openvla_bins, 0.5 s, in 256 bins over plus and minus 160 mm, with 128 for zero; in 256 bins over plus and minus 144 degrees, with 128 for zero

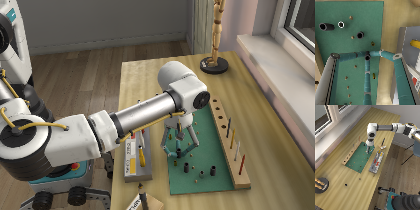R 70 156 799, 8 75 65, -88 -26 40, 11, tips 0 -12 198, 11 7 199, -9 5 198. Base. Camera 1411, -8 -76 -65

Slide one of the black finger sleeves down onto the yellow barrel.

124 114 115 128 128 128 0 128 127 129 130 128 129 127 130 129 128 128 128
